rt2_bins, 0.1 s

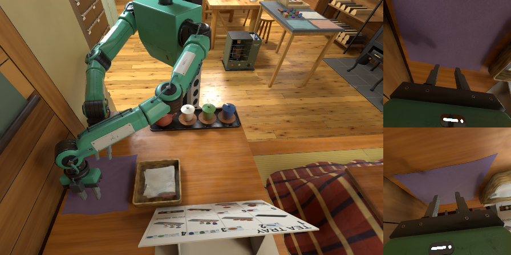R 728 257 67, 41 39 -82, -69 72 0, 41. L 848 368 64, 20 20 -96, -69 72 1, 40. Base. Camera 788 784 725, -51 -40 -76, -64 76 2

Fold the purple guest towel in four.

0 128 128 122 128 128 127 160 128 128 123 128 128 128 163 128 128 128
